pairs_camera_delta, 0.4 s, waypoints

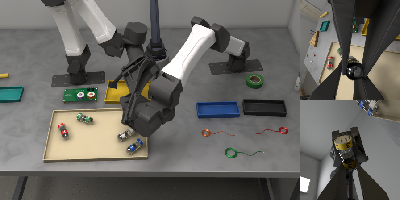R -49 -20 1200, 21 74 -64, 61 41 68, 21. L -78 2 1212, -73 5 68, 63 45 64, 24. Camera 955, -2 -71 -70

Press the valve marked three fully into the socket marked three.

R: position x=+0 y=-1 z=-1 rotation rx=-0.3 ry=-0.5 rz=+0.2 grip=-10 | L: position x=-1 y=-1 z=-1 rotation rx=-0.3 ry=-0.3 rz=+0.1 grip=-10
